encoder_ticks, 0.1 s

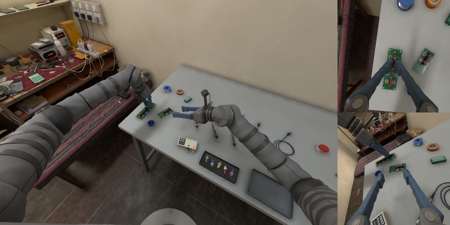R joints 26 33 -38 106 -137 53 -16, 586 -46 874, 51 70 -50, 71 -67 -22, 60. L joints 64 24 -69 67 -143 88 -16, 692 138 819, 23 -15 -96, -50 -87 1, 6. Camera 98 2 1424, 66 1 -75, 2 -100 0
2344,2423,1612,3249,494,2653,1866,60,2780,2317,1261,2808,423,3044,1863,6

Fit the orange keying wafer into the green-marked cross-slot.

2344,2423,1611,3248,494,2653,1866,60,2778,2316,1261,2806,423,3040,1863,0
